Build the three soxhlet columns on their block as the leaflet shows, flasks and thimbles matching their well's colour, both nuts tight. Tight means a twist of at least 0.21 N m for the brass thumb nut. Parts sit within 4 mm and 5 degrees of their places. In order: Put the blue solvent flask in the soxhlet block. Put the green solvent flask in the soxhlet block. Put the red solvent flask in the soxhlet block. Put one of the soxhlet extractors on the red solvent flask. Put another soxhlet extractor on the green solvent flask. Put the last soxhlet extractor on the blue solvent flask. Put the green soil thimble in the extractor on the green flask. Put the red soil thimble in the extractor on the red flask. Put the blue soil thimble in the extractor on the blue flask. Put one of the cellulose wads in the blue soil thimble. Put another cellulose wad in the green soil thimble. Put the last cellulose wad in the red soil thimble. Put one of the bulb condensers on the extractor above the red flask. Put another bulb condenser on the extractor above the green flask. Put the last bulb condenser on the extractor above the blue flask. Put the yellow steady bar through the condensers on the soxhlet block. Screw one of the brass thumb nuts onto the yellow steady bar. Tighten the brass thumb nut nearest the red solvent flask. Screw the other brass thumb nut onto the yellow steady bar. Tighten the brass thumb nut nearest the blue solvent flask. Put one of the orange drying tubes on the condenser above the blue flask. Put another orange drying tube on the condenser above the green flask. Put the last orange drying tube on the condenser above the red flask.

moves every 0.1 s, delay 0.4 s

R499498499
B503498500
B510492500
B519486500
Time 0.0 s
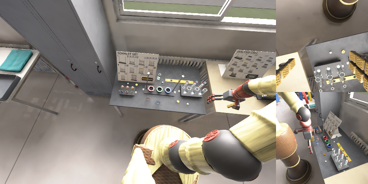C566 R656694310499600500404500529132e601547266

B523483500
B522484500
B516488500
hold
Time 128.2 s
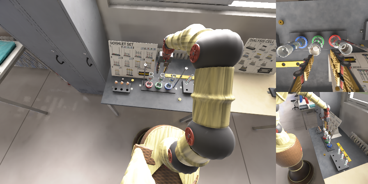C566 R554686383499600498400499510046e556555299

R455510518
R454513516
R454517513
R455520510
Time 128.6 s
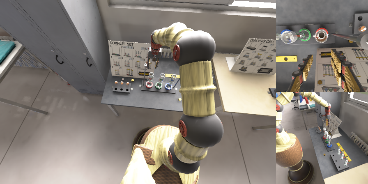C566 R536688394500600498400500510050e548562306

R457525506
R459529503502500501500
R461531501
R461530500
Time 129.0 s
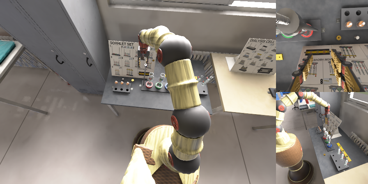C566 R516694402500600498400501510050e538572314

R460530498
R460531496
R460531494
R462531493
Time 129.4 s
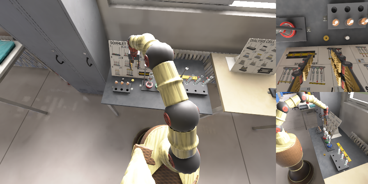C566 R498707404500600498400501510050e528583319

R466531493
R473530494
R483526495
R493521497
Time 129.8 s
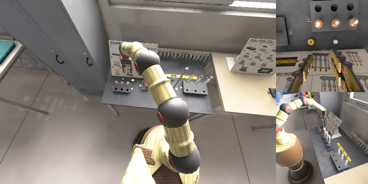C566 R481721403500600499400501510050e518596322

R499511498501500500500
hold
hold
R501498498
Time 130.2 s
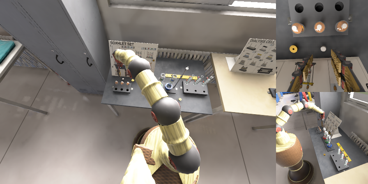C566 R469735401500600499400501510050e511607323

R500500498500500501486
R500509499
R500518499
R501521498
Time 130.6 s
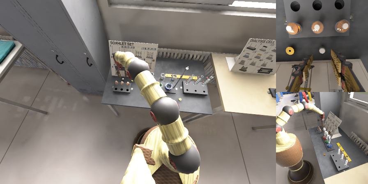C566 R468738401501600499400501510050e510610323

R500516499501500500500
R501507498
hold
hold
